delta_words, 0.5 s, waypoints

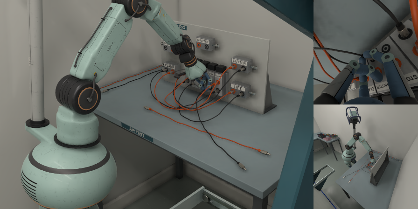R 194 707 1648, 44 88 17, 55 -41 73, 16, tips 0 28 100, 10 -4 141, -8 -5 141. Base. Camera 778, -2 43 90, 100 4 0

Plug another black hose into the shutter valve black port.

R left 7 down 1 near 7 tipnear 1 tipleft 1 close 16t500500501i490504496m511504496 B500500500
